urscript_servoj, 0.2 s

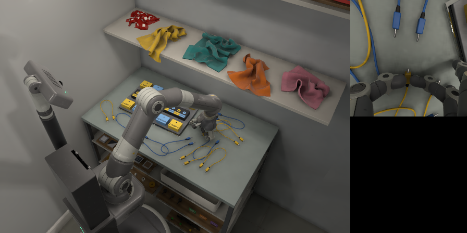R joints -7 34 -15 93 3 63 -111, 652 -8 14, 3 13 -99, 24 96 13, 5, tips 0 -16 158, 30 96 176, 0 12 161, -30 94 176. Torso joints 603. Base. Camera -233 -691 1381, 46 48 -74, 73 -69 0
servoj([-0.1219, 0.5944, -0.2678, 1.6306, 0.0530, 1.1030, -1.9332])
rq_move(247)
set_thumb([0.000, -0.016, 0.158])
set_index([0.030, 0.096, 0.176])
set_middle([0.000, 0.012, 0.161])
set_ring([-0.030, 0.094, 0.176])
set_torso([0.603])
set_base([0.000, 0.000, 0.0000])

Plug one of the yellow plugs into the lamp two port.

servoj([-0.1225, 0.5854, -0.2690, 1.6275, 0.0451, 1.1166, -1.9321])
rq_move(242)
set_thumb([0.000, -0.019, 0.158])
set_index([0.030, 0.096, 0.175])
set_middle([0.000, 0.014, 0.161])
set_base([0.000, 0.000, -0.0004])
